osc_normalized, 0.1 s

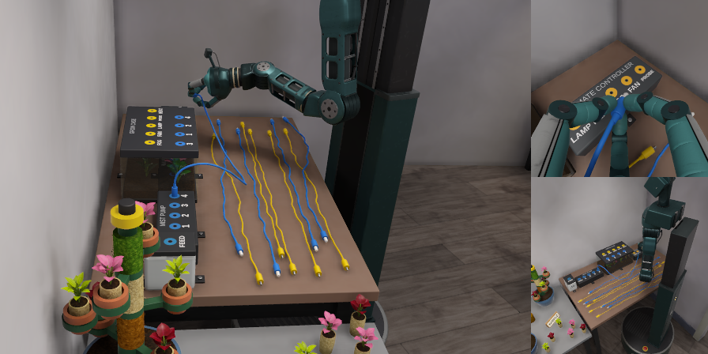R 297 -346 932, 36 -75 -56, -91 -13 -40, 9, tips 0 -12 150, 12 7 151, -11 6 150. Base. Camera 954 1228 1529, -46 -77 -45, -88 47 8

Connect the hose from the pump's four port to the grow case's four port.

[0.049, 0.070, 0.077, 0.101, -0.007, 0.051, 0.75, 0.000, 0.010, -0.006, -0.006, -0.006, -0.012, 0.010, -0.003, -0.010, 0.000, 0.000, 0.000]
